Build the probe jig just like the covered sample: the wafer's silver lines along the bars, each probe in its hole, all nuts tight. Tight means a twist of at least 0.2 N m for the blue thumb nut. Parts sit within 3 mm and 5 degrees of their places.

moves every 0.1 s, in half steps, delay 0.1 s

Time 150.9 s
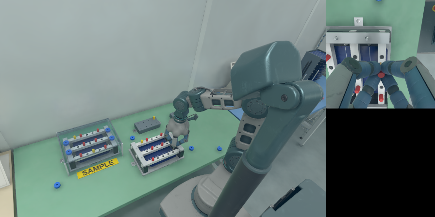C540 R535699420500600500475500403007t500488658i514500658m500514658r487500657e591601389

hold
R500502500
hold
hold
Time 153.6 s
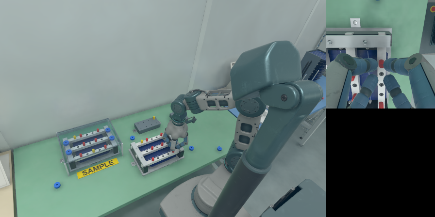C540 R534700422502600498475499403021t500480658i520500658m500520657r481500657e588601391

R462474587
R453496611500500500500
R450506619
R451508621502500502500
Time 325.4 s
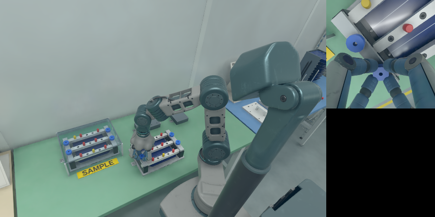C540 R495708405500600500554500416020t500481656i519500657m500520657r480500657e555603398

R498498500500624500500i468500480m500469480r531500481
R498498500500622500500t500518490
R498498500500622500500
R498498500500624500500
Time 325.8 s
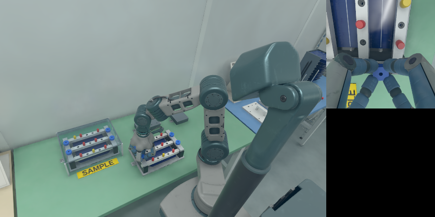C540 R495708405500600500468500405019t500481656i519500657m500520657r481500657e555603398

R498498500500624500500e504504501
R498498500500624500500
R498498500500624500500
R498498500500624500500
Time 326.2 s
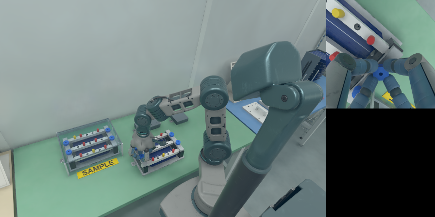C540 R495708405500600500406500467019t500481656i519500657m500520657r481500657e555603398

R498498500500624500500
R498498500500622500500
R498498502500622500500
R498498502500624502500
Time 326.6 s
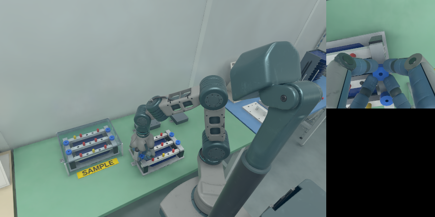C540 R495708405500600500415500553019t500481656i519500657m500519657r481500657e554603398

R498498502500624502500
R498498502500624500500
R498498502500624500500
R498498502500624500500
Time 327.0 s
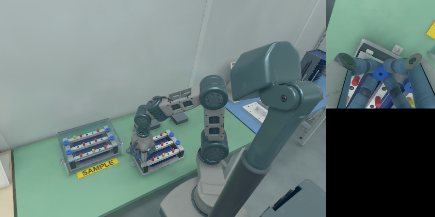C540 R495708405500600500499500600019t500481656i519500657m500519657r481500657e554603398

R498498502500624500500e504506501
R498498502500624500500
R500498502500624502500
R498498502500624500500
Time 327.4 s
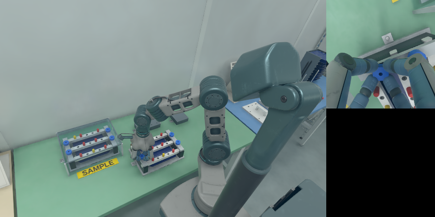C540 R495708405500600500570500571019t500481656i519500657m500520657r481500657e554603398

R500496502500616500500
R500498500500578500500
R500498500500538500500
hold
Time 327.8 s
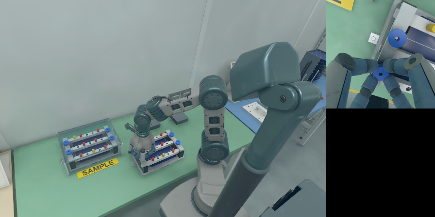C540 R495708405500600500599500510019t500481656i519500657m500520657r481500657e554603398

Rt500513494i475501486m500476487r524501487
Rt500512495i477501487m500478488r523501488
Ri477501487r523501488
Rt500512494i477501487r523501487
Rt500506497i488501494m500488494r512501494
Rt500500499i499500500m500499500r500500499
R500498500500474500500t500498500i502500500m500502500r498500500
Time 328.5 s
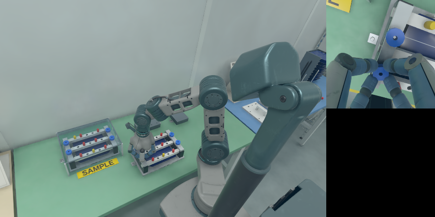C540 R495708405500600500600500508021t500481657i519500657m500520657r480500657e554603398

R500498500500426500500t500496500i504500500m500504500r496500500
R500498500500390500500t500496500i504500499m500504499r496500500
R500500502500378500500t500497500
R500500502500376500500t500498500i503500500m500502500
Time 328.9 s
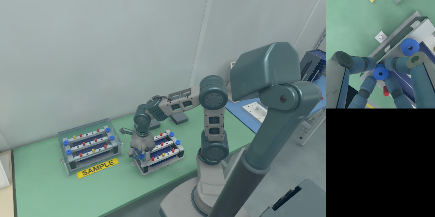C540 R495708405500600500580500560029t500476657i523500657m500524657r476500657e555603398

R500500500500376500500r499500500
R500500498500376500500t500498501r499500500
R500500500500378500500i501500500m500501500
R500500500500378500500
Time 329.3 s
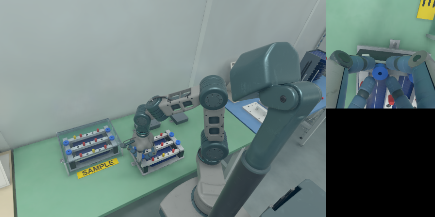C540 R495708405500600500502500600032t500474657i525500657m500526657r474500657e554603398

R500500500500376500500
R500500500500376500500
R500500500500378500500
R500500500500378500500
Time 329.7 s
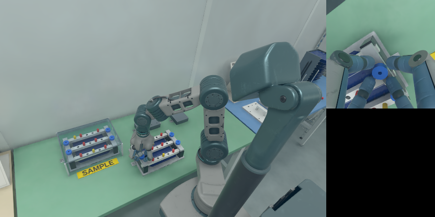C540 R495708405500600500423500564034t500474658i526500657m500526657r474500657e555603398

R500500500500376500500
R500500500500376498500
R500500500500376498500
R500500500500378500500
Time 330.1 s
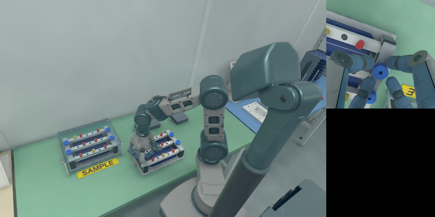C540 R495708405500600500402500480034t500474658i526500657m500526657r474500657e555603398

R500498500500378502500
R500498500500376500500
R500500500502376500500
R500500500500378500500
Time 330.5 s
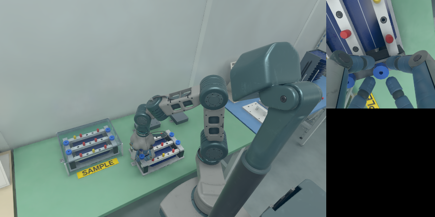C540 R495708405500600500455500411034t500474658i526500657m500526657r474500657e555603398

R500500500500378500500
R500500500500376500500
R500502500500376500500
R500502500500378502500
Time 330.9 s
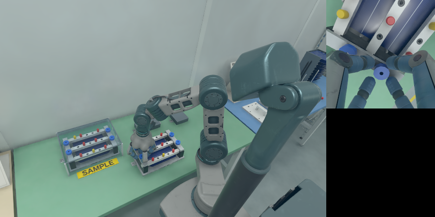C540 R495708405500600500542499409034t500474658i526500657m500526657r474500657e554603398

R500502500500378502500
R500500500500400500500
R500500500500444500500
R500500500500478500500
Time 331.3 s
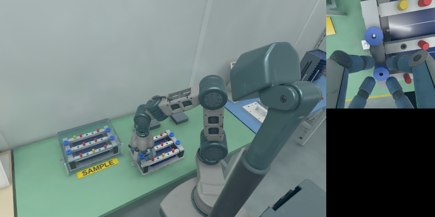C540 R495708405500600500593500464034t500474658i526500657m500526657r474500657e554603398

hold
hold
hold
Rt500505500i491500500m500490500r505500500
hold
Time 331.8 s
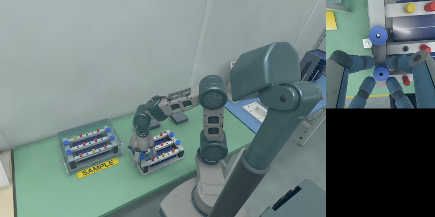C540 R495708405500600500595500469033t500474658i526500657m500526657r474500657e554603398

Rt500505500i496500500m500496500r505500500
Rt500505500i501500500m500501500r505500500
Rt500505500m500502499r505500500
Rt500507496i486500494m500486494r511500495
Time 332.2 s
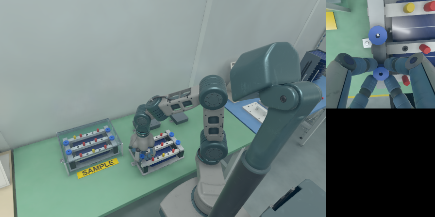C540 R495708405500600500595500468023t500480658i522500658m500522658r479500658e554603398

Rt500512493i476500488m500475488r520500489
Rt500513492i474500487m500473487r522500487
R500498500500526500500i476500487m500475487
R500498500500574500500e504504501
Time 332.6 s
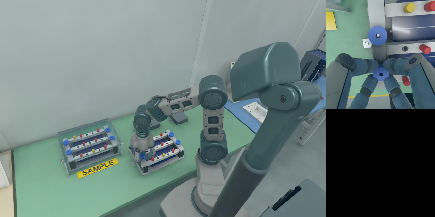C540 R495709405500600500594500467019t500482657i519500657m500520657r481500657e554603398

R500498500500610500500t500513493i475500486m500474486r523500487
R500498500502622502500t500515491i472500483m500471483r526500484
R498498500502624500500t500518490i470501481m500469481r528501482
R498498500500624500500t500518489i468501479m500467479r530501480
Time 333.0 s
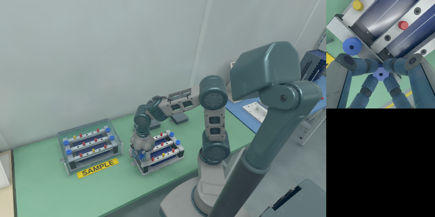C540 R495709405500600500544500410019t500482656i519500657m500520657r481500657e554603398

R498498500500624500500
R498498500500624502500t500518490i468501480r529501481
R498498500500624502500
R498498500500622500500
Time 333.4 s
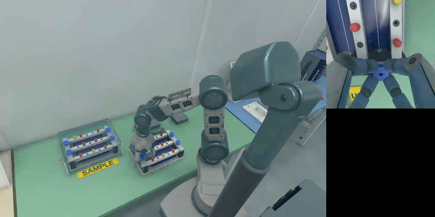C540 R495709405500600500447500415019t500482656i519500657m500520657r481500657e555603398

R498498500500622500500e504506501
R498498500500624500500
R498498500500624500500
R496498500500624500500
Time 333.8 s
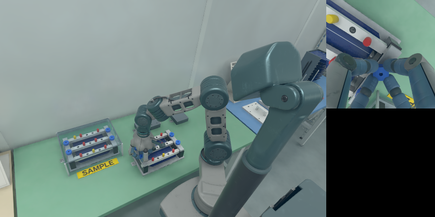C540 R495709405500600500403500477019t500482656i519500657m500519657r481500657e555603398

R496496500500624500500
R496498502500624500500
R496498502500622500500
R496496502500624500500
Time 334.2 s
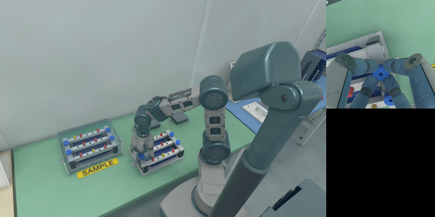C540 R495709405500600500422500562019t500482656i519500657m500519657r481500657e555603398

R498496502500624500500
R498498502500624500500
R498496502500624500500t500518490i469501479m501468479r530501480
R498496502500624500500
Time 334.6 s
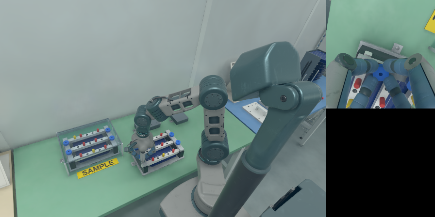C540 R495709405500600500500500600019t500482656i519500657m500519657r481500657e554603398

R498496502500624500500
R498496502500624500500i469501480m501468479r530501480e504504501
R498496502500624500500
R500496502500624500500
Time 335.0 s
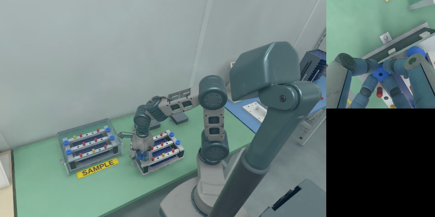C540 R495709405500600500585500553019t500482656i519500657m500519657r481500657e554603398

R500496502500600500500
R500496502500556502500
R500496500500522502500
hold
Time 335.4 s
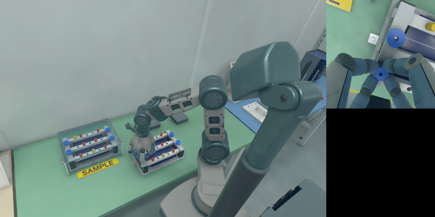C540 R495709405500600500600500508019t500482656i519500657m500519657r481500657e554603398

hold
Ri469501480m501468479r530501480
R500496502500500500500t500517491i469501480m501468479r530501480
Rt500509496i483501491m501483491r516501491
Rt500501500i501500500m500501500r501500500
R500496500500472500500t500498500i502500500m500502500r498500500
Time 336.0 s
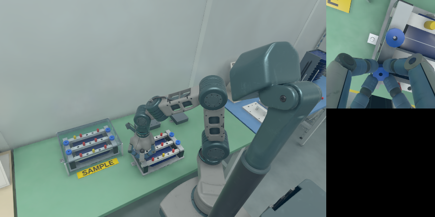C540 R495709405500600500600500507020t500481656i519500657m500520657r480500657e554603398

R500496500500426500500t500496500i504500500m500504500r496500500
R500498500500390500500t500496499i504500499m500503499r496500499
R500500500500378500500
R500500500500376500500t500499500i502500500
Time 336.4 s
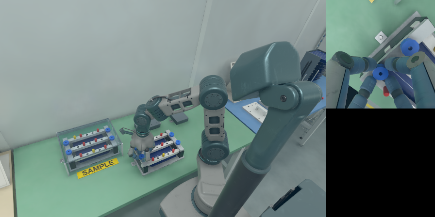C540 R495708405500600500573500569029t500477656i524500657m500525657r475500657e554603398

R502500500500376500500t500498500i502500500m500502500r499500500
R502500500500376500500t500498501r499500500
R500500500500376500500t500498501
R498500500500378500500
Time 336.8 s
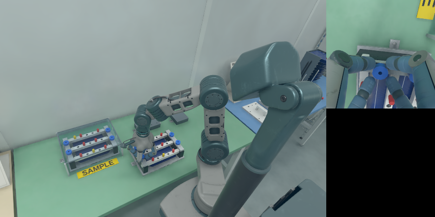C540 R495708405500600500502500600032t500475657i525500657m500526657r475500657e555603398

R500500500500378500500
R500500500500376500500
R500500500500376500500
R500500500500378500500
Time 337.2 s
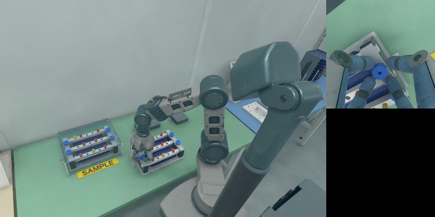C540 R495708405499600500423500564033t500474657i526500657m500526657r474500657e555603398

R500500500500378500500
R500500500502376500500
R500500500502376500500
R500498500500376498500
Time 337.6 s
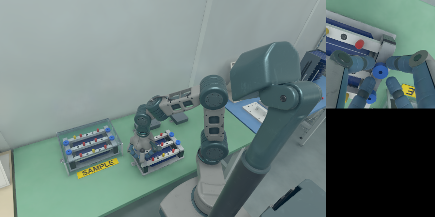C540 R495708405499600500405499469033t500474657i526500657m500526657r474500657e555603398

R502498500500378498500t500499500
R500500500500378500500
R500500500500376502500
R500500500500376500500
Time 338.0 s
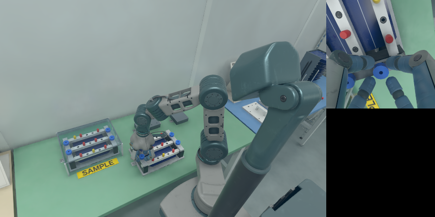C540 R495708405500600499454500411034t500473657i526500657m500526657r474500657e554603398

R500500500502378500500e504506500
R500500500500378500500
R502502500500376500500
R498502500500376502500
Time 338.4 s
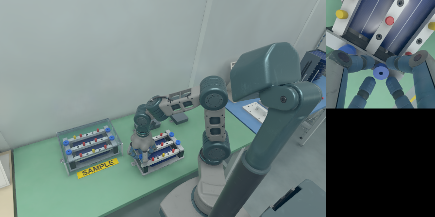C540 R495708405500600500551500414034t500473657i526500657m500526657r474500657e555603398

R498502500500378502500
R500498500500402500500
R500500500500442500500
R500500500500476500500
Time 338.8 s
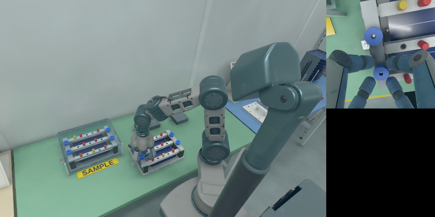C540 R495708405500600500593500464034t500473657i526500657m500526657r474500657e554603398

hold
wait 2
Rt500510500i491500500m500490500r509500500
Rt500505499i494500498m500493498r506500498
Rt500503500i498500500m500497500r503500500
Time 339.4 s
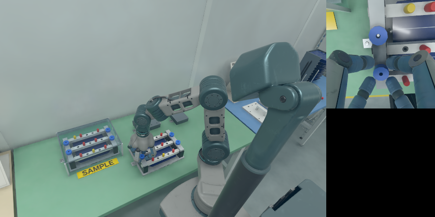C540 R495708405500600500595500469026t500478657i522500657m500523658r478500657e555603398

Rt500502499i498500499m500496498r503500499
Rt500511495i485500493m500483492r516500493
Rt500516492i477500488m500475487r523500487
R500500500500526500500t500514493r522500488
R500498500500570500500r522500488
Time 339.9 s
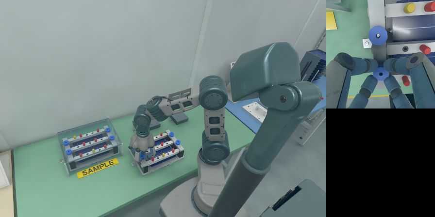C540 R495709405500600500594500467021t500481656i520500656m500521657r480500656e554603398

R500498500500602500500t500514493i478500488m500475486r524500487
R500498500500612500500t500516492i475500486m500472484r526500485
R500498500500614500500t500518490i472500483m500469481r529500482
R500498500500616500500r530500482
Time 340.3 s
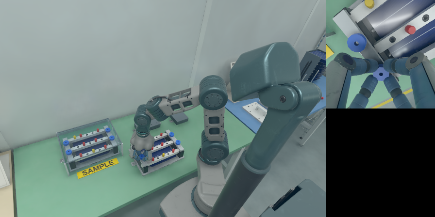C540 R495709405500600499549500413020t500481656i519500656m500521657r480500656e554603398

R498498498502616500500t500518490m500468480
R498498498502616500500
R498498500500614500500
R498498500500614500500e502504502
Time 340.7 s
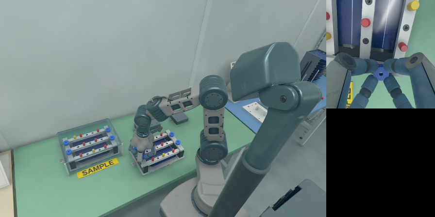C540 R495709405500600500478500403020t500481656i519500656m500520657r480500656e554603398

R498498500500616500500
R498498500500616500500
R496498500500614500500
R498498500500614500500
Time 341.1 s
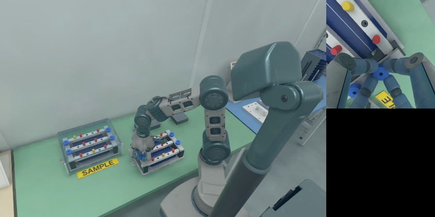C540 R495709405500600500408500460020t500481656i519500656m500520657r480500656e554603398

R498498500500616502500
R496498500500616502500
R496498502500616500500
R496498502500616500500
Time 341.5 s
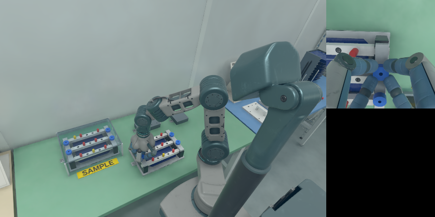C540 R495709405500600500405500532020t500481656i519500656m500520657r480500657e554603398

R498498502500616500500
R498498502500616500500m500471481r530500481e506504501
R498498502500616500500
R500498502500618502500
